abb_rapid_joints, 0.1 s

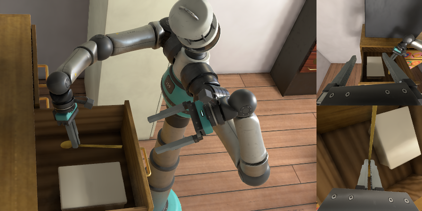R joints 90 -3 -74 49 -81 92 -92, 459 124 132, -17 33 -93, 59 79 17, 6. L joints 24 88 44 111 -79 95 23, 324 367 437, 85 -18 -50, -13 -98 13, 80. Torso joints 453. Camera 707 937 1260, -37 -58 -72, -91 37 17
T_ROB_R: MoveAbsJ [89.6,-2.5,-74.3,49.4,-80.5,92.4,-91.8], vmax, fine, tool0;
T_ROB_R: g_MoveTo 5.7;
T_ROB_L: MoveAbsJ [24.3,87.9,43.9,110.9,-78.7,95.0,23.2], vmax, fine, tool0;
T_ROB_L: g_MoveTo 80.0;
Set_torso [452.5];

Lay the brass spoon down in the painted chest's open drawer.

T_ROB_R: MoveAbsJ [89.0,-2.4,-78.8,53.2,-85.1,91.7,-93.7], vmax, fine, tool0;
T_ROB_R: g_MoveTo 0.3;
